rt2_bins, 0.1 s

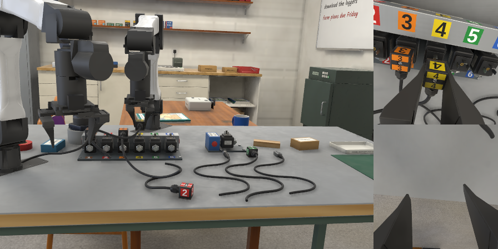R 304 -291 119, 1 1 -100, 50 86 2, 74. L 238 14 96, 0 1 -100, 76 65 0, 27. Camera 904 -769 331, -52 82 -22, 84 54 4

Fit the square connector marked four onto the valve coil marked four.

0 128 128 128 128 128 128 3 128 128 128 128 128 128 196
